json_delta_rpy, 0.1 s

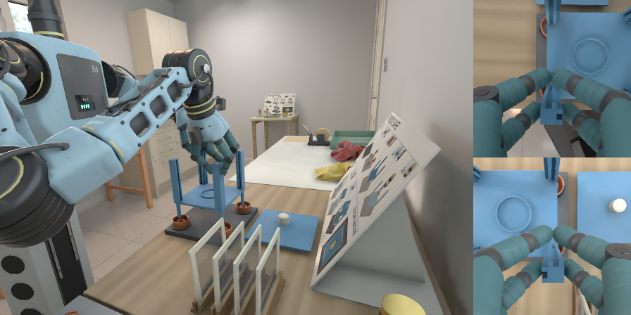R 442 -133 188, 19 35 -92, 88 -47 0, 0, tips 19 -7 130, 19 8 129, -19 16 131, -19 -15 131. L 397 13 188, 34 -18 -92, -47 -88 0, 0, tips 19 6 130, 19 -8 129, -19 -16 131, -19 15 131. Base. Camera 459 -677 349, 4 96 -26, 100 -6 -6

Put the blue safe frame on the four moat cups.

{"right": {"grip": 0.01, "thumb": {"thumb_x": 0.0, "thumb_y": 1.4, "thumb_z": -0.9}, "index": {"index_x": 0.0, "index_y": -2.9, "index_z": -1.6}, "middle": {"middle_x": 0.0, "middle_y": -2.7, "middle_z": -0.9}, "ring": {"ring_x": 0.0, "ring_y": 2.9, "ring_z": -0.9}}, "left": {"thumb": {"thumb_x": 0.0, "thumb_y": -1.9, "thumb_z": -1.4}, "index": {"index_x": 0.0, "index_y": 2.2, "index_z": -1.6}, "middle": {"middle_x": 0.0, "middle_y": 2.4, "middle_z": -2.1}, "ring": {"ring_x": 0.0, "ring_y": -3.1, "ring_z": -1.3}}}
